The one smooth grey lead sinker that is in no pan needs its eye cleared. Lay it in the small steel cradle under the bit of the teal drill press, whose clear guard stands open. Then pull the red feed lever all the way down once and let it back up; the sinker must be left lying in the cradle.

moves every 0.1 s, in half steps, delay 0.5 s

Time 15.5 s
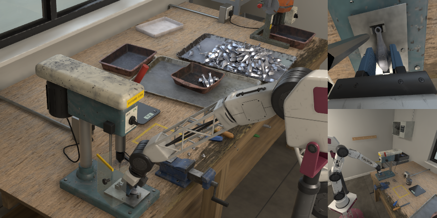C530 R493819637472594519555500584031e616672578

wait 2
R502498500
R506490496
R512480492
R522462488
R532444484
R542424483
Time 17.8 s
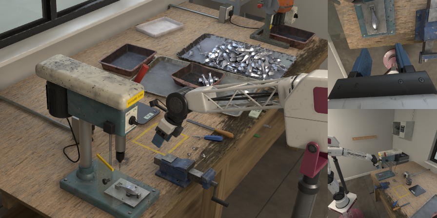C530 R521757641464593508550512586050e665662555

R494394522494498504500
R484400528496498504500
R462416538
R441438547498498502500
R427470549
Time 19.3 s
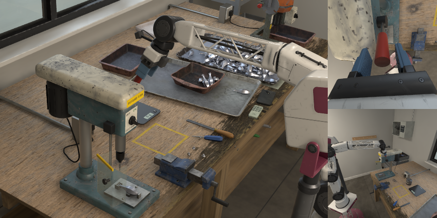C530 R501707662457590497544523587050e647662568

R500500500500500500460
R500500500500500500460
R500500500500500500460
R500500500500500500469
hold
R504504496
R510508490502498500500
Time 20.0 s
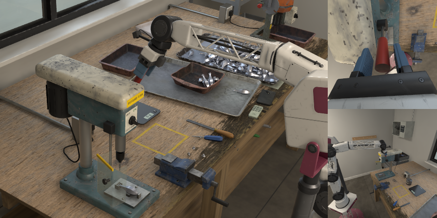C530 R499707663457590498544523587031e645662569

R526518482504496500500
R544532469504492496500
R554546463504490494500
R558558461506490492500
R556568463508490492500
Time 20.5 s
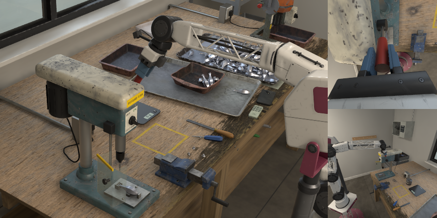C530 R500707663455590499544523587025e647662568

R550574467510490490500
R544580471510490490500
R538586476510492490500
R532590482512496488500
R524594486510496488500
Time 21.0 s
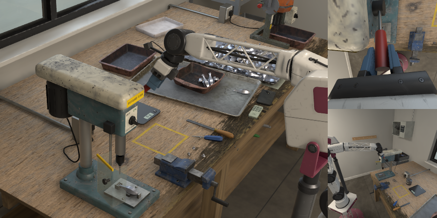C530 R513718655455589502537517591025e659662559

R516594492510496490500e496494504
R508592498512500490500
R502582502510500492500
R498568504506500492500
R496558504506502492500
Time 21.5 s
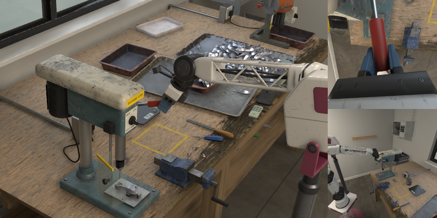C530 R522736650458590508532507595025e666662554

R492552506506502492500
R492548506506502494500
R492540506
R494528504502502494500
R498518502
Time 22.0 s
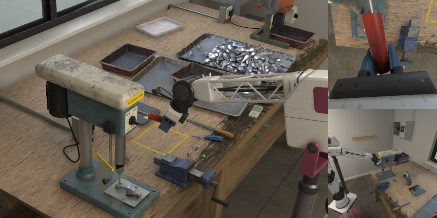C530 R523755650461591516531497595025e664661555

hold
R500508500
hold
R498508500
R498512502
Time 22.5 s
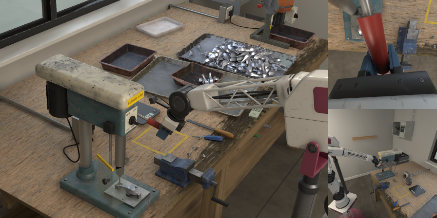C530 R522763652463590521532491594025e660662558

R496518502500502496500
R496520504
R494520504500502496500
R496520504
R496516502500502494500
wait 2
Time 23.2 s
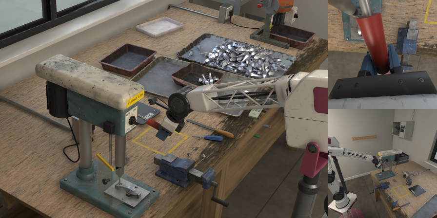C530 R521765652463590522533491594025e659662559

hold
R502500498498500496500
R506486494496500498500
R510464490494498500500
R512442488490498506500
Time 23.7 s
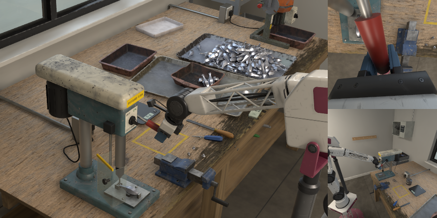C530 R520767653464590523533489594025e658662559

R510424488488498508500
R506412490488500508500
R498406496488500510500
R488408500486502510500
R480410506486504510500
R472412512488506508500
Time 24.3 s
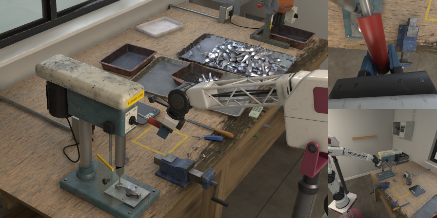C530 R523758650465592517532495595025e662661556

R464414518488508508500
R458418523488510508500
R454428527490510508500
R452436529494510508500
R456448527496508508500
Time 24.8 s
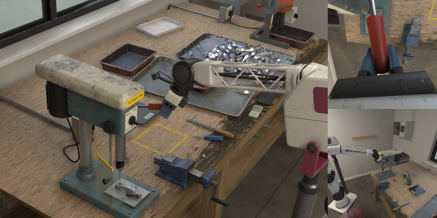C530 R522737650462592506532507595025e664661555

R460458525496510508500
R464466522498510506500
R466470522500508508500
R472476518500506508500
R478482514
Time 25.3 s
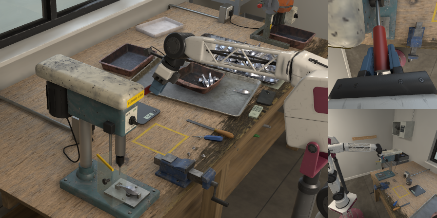C530 R512717656460592498537518591025e656661561

R488488508
R496492502502502506500
hold
hold
R502496500502502502529
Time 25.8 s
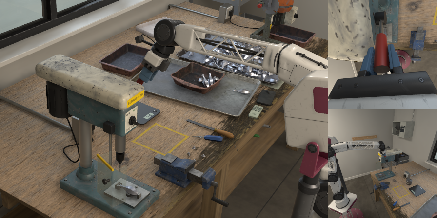C530 R502709662459591497543522587025e647662568

R502496498
hold
hold
R500500500500500500500
R500500500
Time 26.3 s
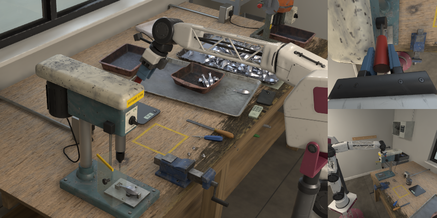C530 R501709662457590498543523587025e647662568

R502500500
R508496496
R516494490
R532488480
R546486471502500498500
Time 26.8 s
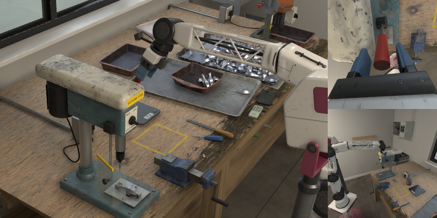C530 R501708662457590498544523587054e647662568

R562486463506502494500
R573488457512502490500
R581490455516504486500
R581494457520504484500
R574496461518504484500
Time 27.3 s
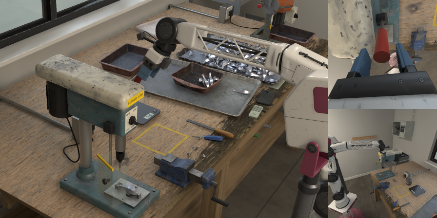C530 R506706659457590498544523587054e653661563

R560496467514504486500
R542498479510502490500
R526500488506502494500
R512500494
R504500498502500498500
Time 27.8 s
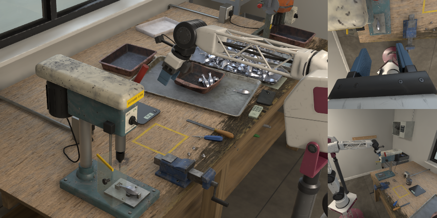C530 R526704648467594512548506588054e671661550

hold
hold
hold
hold
hold
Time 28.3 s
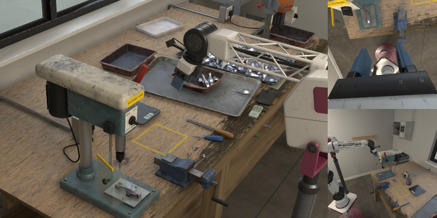C530 R534704644473594519550497587054e677662546

hold
hold
hold
hold
hold
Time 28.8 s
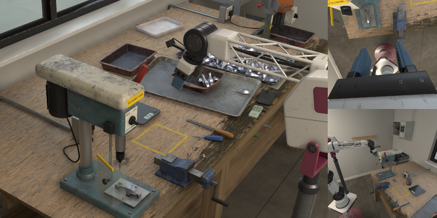C530 R534704644473594519549496587054e677662546

hold
hold
hold
hold
hold
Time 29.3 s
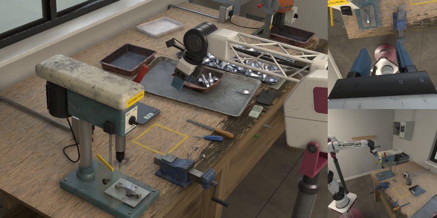C530 R534704644473594519549497587054e677662546

done
